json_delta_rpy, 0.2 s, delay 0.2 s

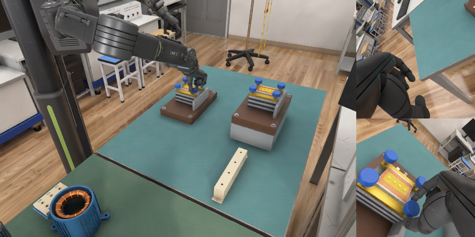R 498 -182 111, -1 1 -100, 65 76 0, 16, tips 10 20 104, 15 60 106, 6 37 59, -8 34 54, -18 32 49. L 453 289 181, 0 0 -100, -93 38 0, 16, tips 14 -20 90, 14 -59 92, 5 -36 62, -8 -34 55, -18 -33 50. Base. Camera 354 -1074 617, 7 81 -58, 99 -11 -3

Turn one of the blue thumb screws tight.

{"right": {"grip": 0.00, "thumb": {"thumb_x": 4.5, "thumb_y": 7.2, "thumb_z": -0.8}, "index": {"index_x": -3.4, "index_y": -6.8, "index_z": -1.9}}, "left": {"grip": 0.19}}
